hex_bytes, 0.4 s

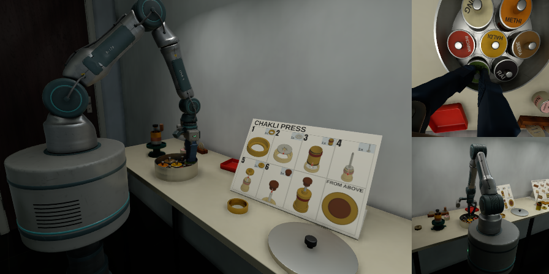R -71 361 979, 0 100 0, -40 0 92, 12. Base. Camera 420, 0 25 97, 100 -1 0

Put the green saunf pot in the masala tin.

800807849803808800B21800800800
